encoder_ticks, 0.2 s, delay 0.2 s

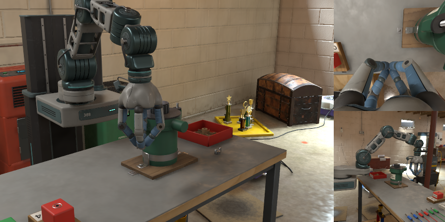R joints 23 -16 35 78 -1 67 -54, 669 -118 144, 1 1 -100, 67 74 1, 7, tips 0 -12 156, 13 0 156, 0 13 156, -14 0 156. Torso joints 577. Base. Camera 1438 -670 486, -74 62 -27, 64 77 0
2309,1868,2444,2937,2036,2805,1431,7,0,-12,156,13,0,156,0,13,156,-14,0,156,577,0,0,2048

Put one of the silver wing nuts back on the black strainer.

2298,1830,2246,3045,2042,2901,1459,0,0,-4,152,1,0,149,0,1,150,-1,0,149,577,0,0,2048
